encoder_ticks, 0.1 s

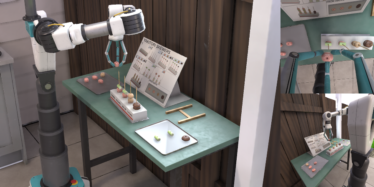R joints 106 33 -104 113 -79 81 14, 398 -41 225, 0 0 -100, -45 -89 0, 26, tips 0 -19 199, 16 10 199, -17 10 200. Torso joints 472. Base. Camera -357 -2137 1156, 35 82 -45, 92 -40 -1
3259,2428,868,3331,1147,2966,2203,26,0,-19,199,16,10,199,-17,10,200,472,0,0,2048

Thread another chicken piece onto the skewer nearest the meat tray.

3260,2433,865,3329,1147,2970,2200,11,0,-14,198,9,6,197,-8,5,197,472,0,0,2048
